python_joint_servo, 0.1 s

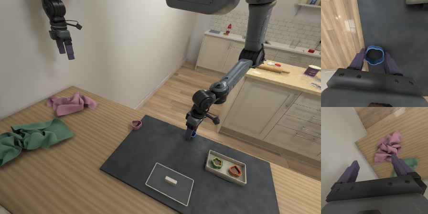R joints 73 64 -92 86 -73 -6 111, 465 -455 262, 0 0 -100, 0 100 0, 94. L joints -30 10 -3 102 -21 -70 -59, 220 247 27, 0 0 -100, 100 5 0, 54. Torso joints 702. Base. Camera 760 420 570, -65 -47 -60, -65 75 12
right.servo_j([1.280, 1.124, -1.597, 1.504, -1.274, -0.105, 1.937])
right.gripper.move(0.094)
left.servo_j([-0.529, 0.178, -0.061, 1.789, -0.369, -1.228, -1.034])
left.gripper.move(0.054)
torso.move(0.702)
base.move(0.000, 0.000, 0.000)

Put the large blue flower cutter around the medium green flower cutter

left.servo_j([-0.535, 0.171, -0.050, 1.808, -0.380, -1.242, -1.033])
left.gripper.move(0.044)
